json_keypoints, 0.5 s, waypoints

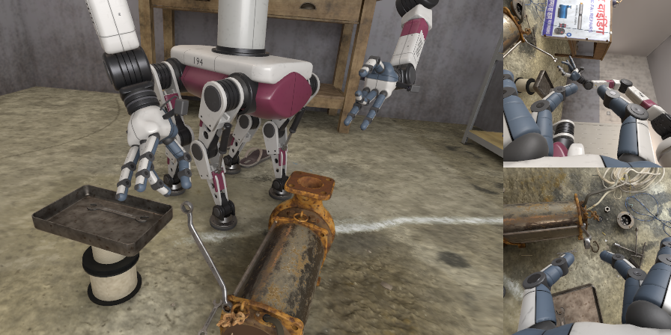R 399 -519 377, 60 1 -80, 28 -94 19, 40, tips 0 -30 145, 23 102 129, 0 28 147, -23 102 129. L 509 -65 544, 0 -100 -1, 0 -1 100, 30, tips 0 25 145, 23 -102 129, 0 -23 147, -23 -103 129. Camera 851 -818 660, -61 68 -41, 72 69 7
{"right": {"points": [327.6, -520.8, 473.0, 390.9, -490.9, 371.0, 407.7, -547.2, 382.6], "thumb": [0.0, -29.6, 144.9], "index": [23.0, 102.2, 129.4], "middle": [0.0, 28.0, 146.7], "ring": [-23.0, 102.2, 129.4]}, "left": {"points": [509.4, 55.4, 545.1, 509.4, -64.7, 569.4, 509.5, -64.4, 519.4], "thumb": [0.0, 25.2, 144.8], "index": [23.0, -102.3, 129.1], "middle": [0.0, -22.5, 146.5], "ring": [-23.0, -102.7, 128.8]}}

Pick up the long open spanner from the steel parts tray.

{"right": {"points": [326.4, -520.6, 474.3, 383.2, -468.7, 367.9, 413.2, -568.6, 388.3], "thumb": [0.0, -56.0, 149.1], "index": [23.0, 102.5, 129.1], "middle": [0.0, 57.4, 149.9], "ring": [-23.0, 102.5, 129.1]}, "left": {"points": [509.4, 55.3, 545.1, 509.4, -64.9, 569.6, 509.4, -64.5, 519.2], "thumb": [0.0, 25.1, 145.0], "index": [23.0, -102.1, 129.3], "middle": [0.0, -22.1, 145.9], "ring": [-23.0, -102.1, 128.9]}}
